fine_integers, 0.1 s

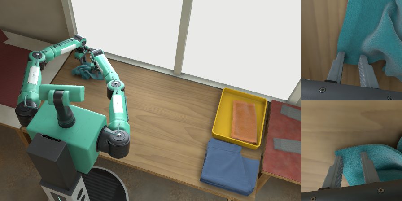R 698 168 20, -1 0 -100, -27 96 0, 31. L 775 338 20, -1 0 -100, -99 14 1, 25. Base. Camera -609 -608 1780, 56 17 -81, 33 -94 3
69811,16817,1964,4297,-31039,26,3112,77478,33837,1991,20528,-23745,-105,2549,0,0,0

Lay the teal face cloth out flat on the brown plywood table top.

69831,16810,1916,4288,-31040,24,3112,77490,33822,1984,20526,-23744,-107,2549,0,-17,0
